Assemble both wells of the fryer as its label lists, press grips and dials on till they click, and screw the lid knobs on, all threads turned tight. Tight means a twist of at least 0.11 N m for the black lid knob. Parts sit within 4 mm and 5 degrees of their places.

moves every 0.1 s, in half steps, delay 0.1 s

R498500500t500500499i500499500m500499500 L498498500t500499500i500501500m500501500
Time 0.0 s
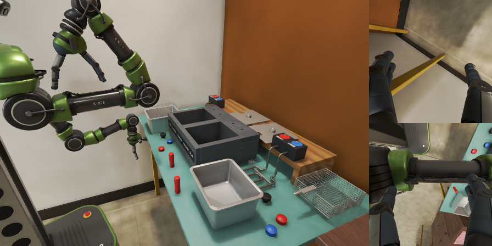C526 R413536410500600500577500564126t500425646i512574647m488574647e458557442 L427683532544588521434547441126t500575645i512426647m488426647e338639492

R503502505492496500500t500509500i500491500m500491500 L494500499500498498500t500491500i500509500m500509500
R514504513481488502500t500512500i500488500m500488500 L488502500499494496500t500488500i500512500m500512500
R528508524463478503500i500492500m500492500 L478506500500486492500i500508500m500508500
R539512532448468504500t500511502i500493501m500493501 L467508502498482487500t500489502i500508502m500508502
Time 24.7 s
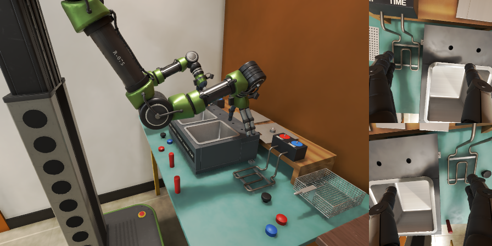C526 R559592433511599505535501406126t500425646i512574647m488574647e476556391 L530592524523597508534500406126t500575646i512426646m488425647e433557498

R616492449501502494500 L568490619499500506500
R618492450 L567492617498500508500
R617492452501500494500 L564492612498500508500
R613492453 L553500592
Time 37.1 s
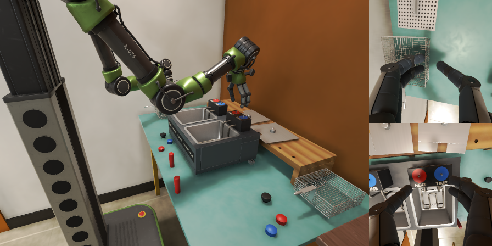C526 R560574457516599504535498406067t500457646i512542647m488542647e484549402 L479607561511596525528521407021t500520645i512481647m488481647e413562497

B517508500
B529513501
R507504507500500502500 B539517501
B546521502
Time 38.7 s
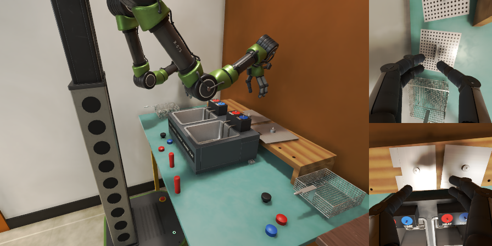C526 R590574489516599504536498407067t500457646i512542647m488542647e515549433 L508607591511596526529521407021t500520645i512481647m488481647e443562528

hold
hold
hold
hold
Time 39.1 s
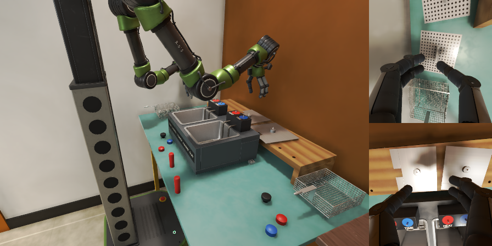C526 R591574489515599504536498407067t500457646i512542647m488542647e516549434 L509607592510596525529521407021t500520645i512481647m488481647e443562528

hold
hold
R500510500 L500520498495494505500
R498520498 L501542496490488508500
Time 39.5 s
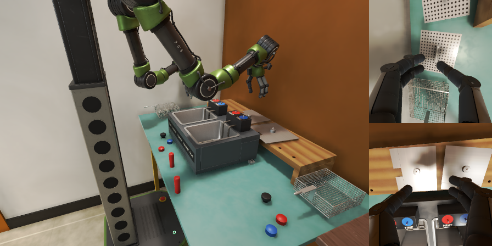C526 R591574489516599504536498407067t500457646i512542647m488542647e516549434 L509607592511596525529521407021t500520645i512481647m488481647e443562528

R496526497 L500570498483490515500
R496524497 L500584500480496517500
R498516498 L500584502480506517500
L498570502485510513500
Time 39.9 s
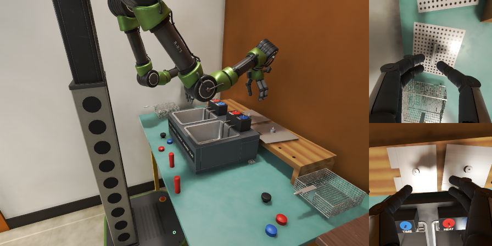C526 R590578489516599504536498407067t500457646i512542647m488542647e515549433 L509620592501599516532515406021t500520645i512481647m488481647e446561532

L498544500
hold
L498502498500502500500
hold
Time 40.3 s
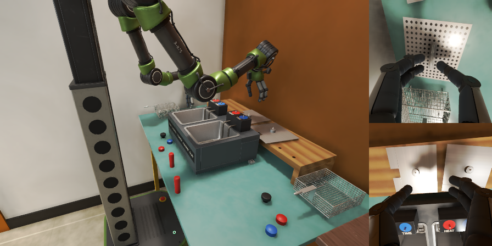C526 R591579489516599504536498407067t500457646i512542647m488542647e514550433 L509627592497599511528511405021t500520645i512481647m488481647e450559536

hold
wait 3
R500498498 L500500500
hold
hold
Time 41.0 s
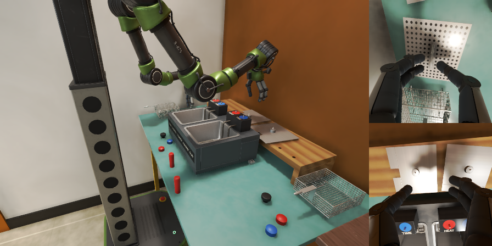C526 R590579489516599504536498407067t500457646i512542647m488542647e514550433 L509627592497599511527511404021t500520645i512481647m488481647e450559536

hold
L498514498
L499532496t500496500i500505500m500504500
L497540495m500505500
